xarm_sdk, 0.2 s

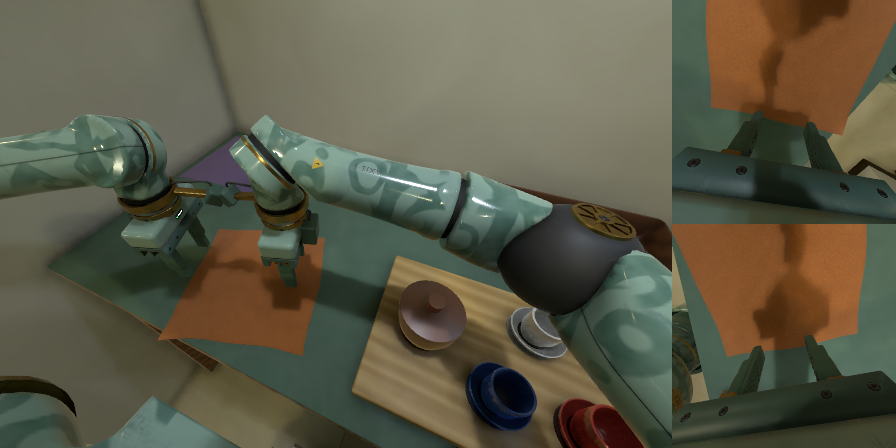R 401 190 76, -1 0 -100, 96 28 -1, 54. L 353 366 75, 1 0 -100, -96 -28 -1, 54. Base. Head 22 47. Camera 195 30 449, 63 25 -73, 37 -93 0
right.set_servo_cartesian([401.4, 189.9, 76.3, -179.6, -0.3, 106.5])
right.set_gripper_position(414)
left.set_servo_cartesian([352.8, 365.6, 75.2, -179.3, -0.3, -73.6])
left.set_gripper_position(421)
base.move(0.0, 0.0, 0.0)
head.move(21.9, 47.1)

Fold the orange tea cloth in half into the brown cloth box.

right.set_servo_cartesian([400.9, 189.8, 51.7, -179.7, -0.3, 106.7])
left.set_servo_cartesian([352.3, 365.4, 51.6, -179.3, -0.3, -73.6])
base.move(0.0, -0.1, 0.0)
